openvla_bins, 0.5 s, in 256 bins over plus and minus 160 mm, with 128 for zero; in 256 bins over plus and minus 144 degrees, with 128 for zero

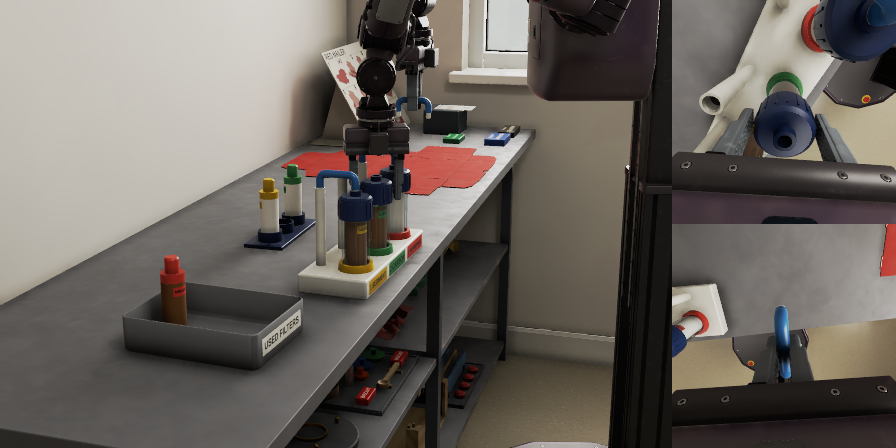R 159 -244 2082, 0 96 27, 36 -26 90, 11. L 71 -55 1807, 1 96 27, 100 -3 7, 65. Base. Camera 582, -1 -96 -27

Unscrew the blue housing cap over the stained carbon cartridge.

128 128 128 128 128 128 0 128 128 128 129 179 142 151 128 128 128
